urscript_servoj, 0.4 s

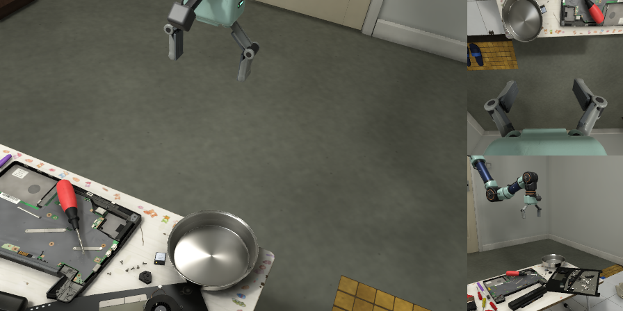R joints -24 25 91 0 -115 24, 430 193 793, 0 0 -100, 0 -100 0, 96. Torso joints 194. Base. Camera 972 407 1175, -69 -20 -69, -37 92 11
servoj([-0.4220, 0.4298, 1.5826, -0.0001, -2.0100, 0.4220])
rq_move(0)
set_torso([0.194])
set_base([0.000, 0.000, 0.0000])

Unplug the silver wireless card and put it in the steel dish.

servoj([-0.4209, 0.4384, 1.5723, -0.0005, -2.0061, 0.4207])
set_base([0.009, 0.001, 0.0000])
